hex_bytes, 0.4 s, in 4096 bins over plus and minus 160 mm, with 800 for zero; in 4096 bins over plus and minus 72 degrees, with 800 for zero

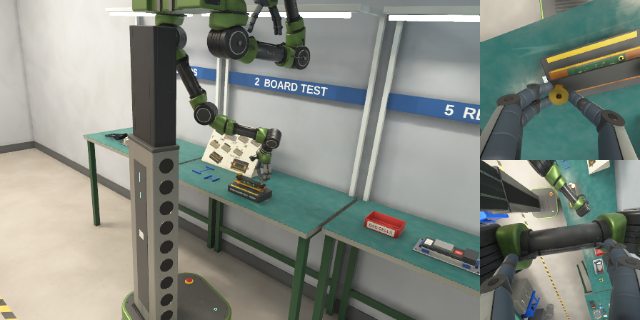R 95 -47 1478, 0 100 0, 79 0 62, 126, tips 0 -75 146, 12 74 147, -12 74 147. L 155 656 1680, 2 100 -3, -48 3 88, 22, tips 0 20 145, 12 -19 146, -12 -18 146. Base. Camera 1572, 2 32 95, 100 -6 0

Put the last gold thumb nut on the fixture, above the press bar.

8008008008008008000008008008008008008008008008007FF80C86F7F180E800F38800800800800800800800800800800800800
